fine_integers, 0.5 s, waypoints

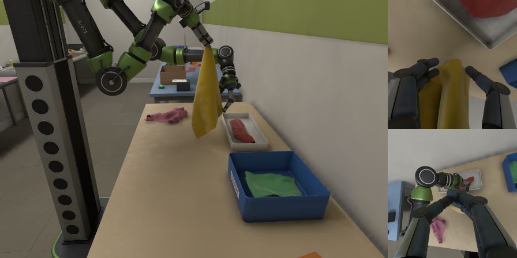R 551 -38 447, 61 22 -76, 1 -96 -27, 0, tips 0 -4 143, 12 -2 144, -12 5 146. L 614 -12 162, -30 -16 -94, 48 -87 0, 49, tips 0 34 145, 12 -33 147, -12 -32 147. Base. Camera 442 -1074 524, 5 91 -40, 100 -5 0
55093,-3750,44738,-27243,1151,-9221,0,0,-396,14345,1151,-168,14436,-1152,462,14625,61398,-1241,16203,29162,7540,-5101,4943,0,3382,14518,1151,-3300,14659,-1152,-3242,14680,0,0,0

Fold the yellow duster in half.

55117,-3754,44745,-27246,1146,-9225,23,0,1962,12827,1152,-1884,13442,-1152,-1692,13504,60807,-1616,16111,29222,7359,-5145,5006,0,3410,14522,1152,-3338,14665,-1152,-3202,14663,-12,22,1
